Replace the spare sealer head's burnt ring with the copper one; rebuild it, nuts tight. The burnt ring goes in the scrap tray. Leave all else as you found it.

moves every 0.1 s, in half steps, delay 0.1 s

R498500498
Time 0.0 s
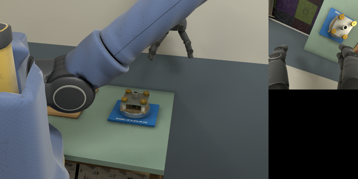C525 R544590538500600500401500483152t500408677i515590678m485590678e563484431

R500500498
B500501500
R502500500 B500502500
R504498501 B499503500
R509498502 B499505500
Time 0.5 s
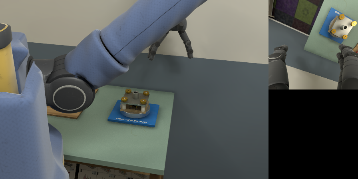C525 R544590538500600499401500483152t500408677i515590678m485590678e563484431

R508500500 B499506500
R509500502 B499506500
R513500504 B498507500
R515500505 B498508500
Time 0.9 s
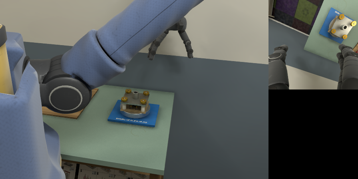C525 R544590538500600499401500483152t500408677i515590678m485590678e561484431

R515500503 B498509500
R517500505 B498510500
R520500506 B498511500
R522500508 B498512500
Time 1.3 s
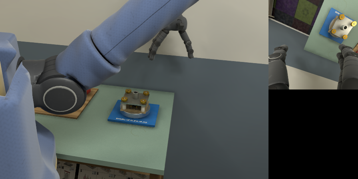C525 R545590538499600499401499483152t500408677i515590678m485590678e557484430

R522500508 B498513500
R524500507 B497514500
R524500507 B497514500
R526498507 B497514501
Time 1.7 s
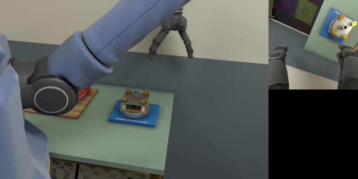C525 R545590538499600499401499483152t500408677i515590678m485590678e552484429

R527500511 B497515500
R529500511 B497516500
R528500509 B497516500
R531500510 B497516500
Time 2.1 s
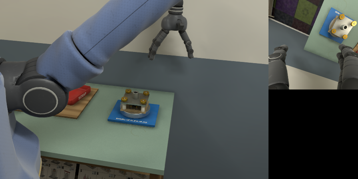C525 R545590538499600499402499483152t500408677i515590678m485590678e546484429

R531500510 B497516500
R531498510 B497517500
R529500511 B497517500
R529500511 B497517500
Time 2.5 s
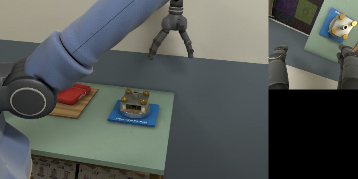C525 R545590538499600499401499483152t500408677i515590678m485590678e539485429

R531500510 B496517501
R531498510 B496517501
R530500508 B497517500
R530500508 B497516500
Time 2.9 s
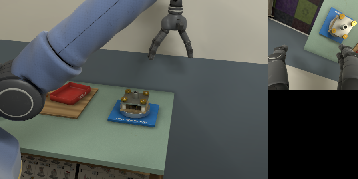C525 R544590539499600499402499483152t500408677i515590678m485590678e531485430

R531500510 B497516500
R528500509 B497516500
R526500509 B497516500
R526498509 B497515500
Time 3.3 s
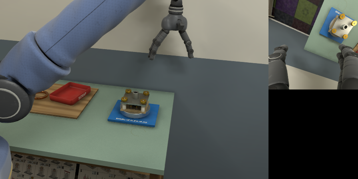C525 R545590539499600499402499483152t500408677i515590678m485590678e524485431

R526500509 B497514500
R524500507 B497513500
R522500506 B498513500
R522498506 B498513500
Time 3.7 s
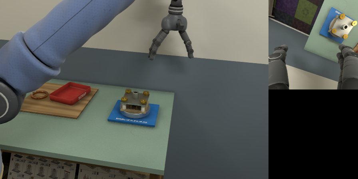C525 R545590539499600499402499483152t500408677i515590678m485590678e518486432

R520500506 B498512500
R520500506 B498511500
R518500507 B498510500
R515500503 B498509500
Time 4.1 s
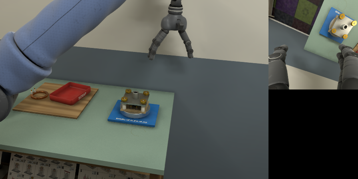C525 R545590539499600499401499483152t500408677i515590678m485590678e513486433

R513498502 B498508500
R511498502 B498507501
R509500502 B499506500
R509500502 B499505500
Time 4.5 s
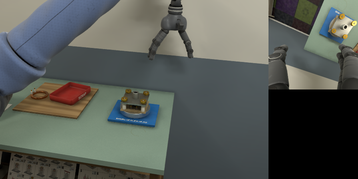C525 R544590539500600499402499483152t500408677i515590678m485590678e509487434

R506500501 B499504500
R504498499
B500501500
hold
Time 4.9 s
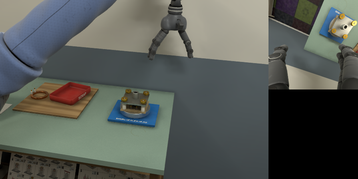C525 R544590539500600500402500483152t500408677i515590678m485590678e507487434

hold
hold
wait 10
R493494495t500508500i500492500m500492500
R486490493t500512500i500488500m500488500
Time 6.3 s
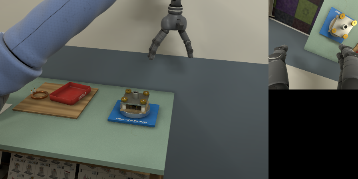C525 R545590539500600500402500483152t500408677i515590678m485590678e507487434

R482488491500498500500t500511500i500489500m500489500
R478490490t500509499i500490499m500490499
R469494488500498500500t500506499i500489499m500489499
R460498485500496500500t500506500i500489500m500489500
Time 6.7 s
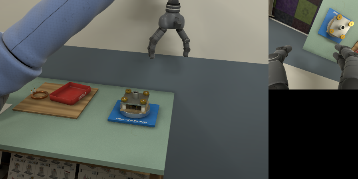C525 R541588537500600499402500482131t500422677i515576679m485576679e506485432

R454504483500496500500t500506500i500488500m500488500
R449510480500496500500t500507500i500488500m500488500
R445518478500494500500t500508500i500488500m500488500
R442522477500494502500t500509500i500488500m500488500
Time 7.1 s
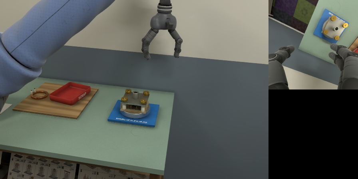C525 R532589534500600500402500479108t500430677i515561678m485561678e507485427

R440530477500494502500t500509500i500495500m500495500
R440538477500494500500t500509500i500495500m500495500
R440544477500496500500t500509500i500496500m500496500
R440544477500496502500t500510500
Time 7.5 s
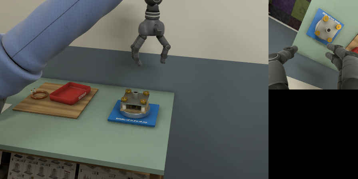C525 R519596530501600500403501474088t500441677i515551678m485551678e511487421

R442546477500494502500t500502500i500496500m500496500
R445546478500494502500t500514499i500487499m500487499
R447544480500496500500t500503500i500498500m500498500
R451540481500496500500i500503500m500503500
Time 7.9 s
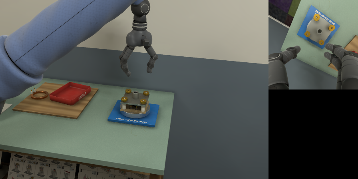C525 R507606525500600500404500471071t500450677i515544678m485544678e515492418

R458536484500496502500
R465532487500496502500t500498500i500504500m500504500
R471526489e507510503
R476520491
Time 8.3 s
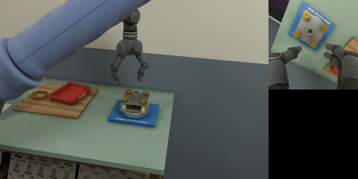C525 R498614522500600500405500468072t500452677i515547678m485547678e518496418

R482514493500498500500
R487510494
R493506495
hold
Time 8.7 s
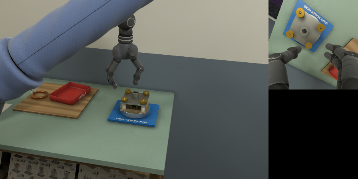C525 R494618521501600500406501467074t500451677i515547678m485547678e518497419

hold
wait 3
R497498496
hold
hold
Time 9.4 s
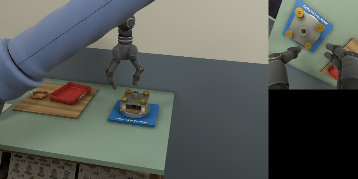C525 R494618521500600500406500467074t500451677i515547678m485547678e519497419

hold
R496510499
R496520499
R498530498
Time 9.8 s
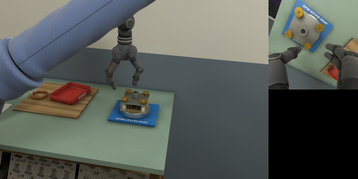C525 R494619521500600500406500467074t500451677i515547678m485547678e519497419

R498532498
R498526498
R494516499
R469508510
